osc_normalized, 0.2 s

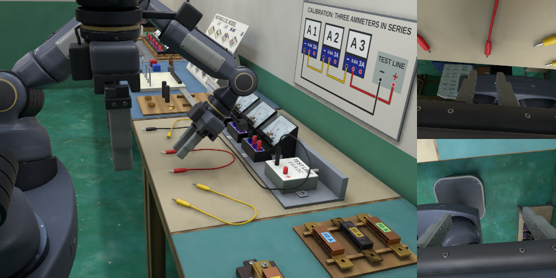R 259 -282 283, 0 0 -100, 0 -100 0, 110. L 428 116 63, -67 1 -75, -2 -100 0, 30. Base. Camera 234 -734 479, 27 87 -40, 96 -28 3

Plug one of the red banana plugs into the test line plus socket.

[-0.003, 0.000, 0.001, 0.000, 0.000, 0.000, -1.00, -0.005, -0.001, -0.025, 0.005, 0.002, 0.000, 0.46, 0.000, 0.000, 0.000]
